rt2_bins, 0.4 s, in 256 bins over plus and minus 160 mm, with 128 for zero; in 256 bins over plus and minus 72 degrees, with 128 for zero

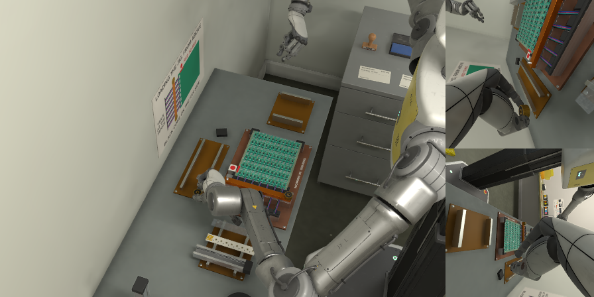R 513 -425 212, 48 43 -76, -67 74 0, 3, tips 16 37 135, 17 65 136, 7 47 80, -11 43 71. L 639 139 99, 64 -5 -77, 6 100 -2, 9, tips 16 -33 134, 17 -67 135, 7 -48 70, -11 -44 62. Base. Camera 318 1043 1465, 17 -62 -77, -96 -28 1

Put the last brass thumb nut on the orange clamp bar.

0 128 128 128 128 128 128 247 128 128 128 128 128 128 128 128 128 128 128 128 91 68 129 128 128 128 255 128 128 128 128 128 128 128 127 126 128 126 127 128 128 128
